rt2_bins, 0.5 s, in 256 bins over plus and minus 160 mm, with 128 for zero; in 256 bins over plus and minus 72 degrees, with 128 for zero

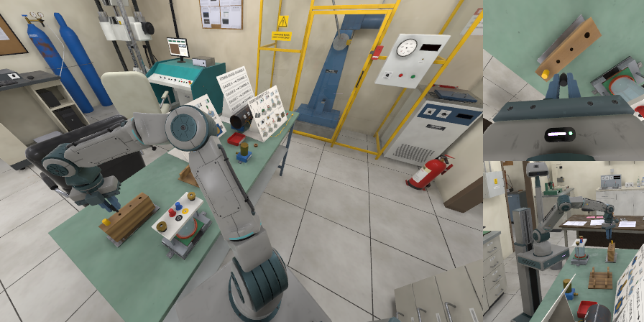R 519 283 1026, 1 -1 -100, -21 -98 0, 14. Base. Camera -7 102 1528, 61 -44 -66, -59 -81 0

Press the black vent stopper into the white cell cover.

0 58 87 153 128 129 133 254 128 128 128
